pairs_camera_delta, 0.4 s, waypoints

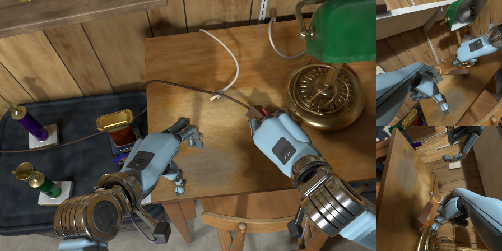R 190 17 744, 52 -6 85, -68 -63 37, 20, tips 17 56 128, 16 116 128, 7 70 82, -9 63 71, -20 60 63. L -3 76 682, 37 48 80, -31 87 -38, 80, tips 16 -41 127, 25 -137 128, 6 -138 128, -9 -63 71, -20 -61 63. Camera 794, -8 -45 -89

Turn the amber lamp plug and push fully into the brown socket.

R: position x=+13 y=-16 z=+21 rotation rx=-8.0 ry=-6.3 rz=+6.5 grip=-6 thumb thumb_x=+0 thumb_y=+4 thumb_z=-1 index index_x=+0 index_y=-2 index_z=+0 middle middle_x=+0 middle_y=-1 middle_z=+0 ring ring_x=+0 ring_y=+0 ring_z=+1 little little_x=+1 little_y=+0 little_z=+0 | L: grip=+1 thumb thumb_x=+0 thumb_y=+0 thumb_z=+0 index index_x=+0 index_y=+0 index_z=+0 middle middle_x=+0 middle_y=+0 middle_z=+0 ring ring_x=+0 ring_y=+0 ring_z=+0 little little_x=+1 little_y=+0 little_z=+0
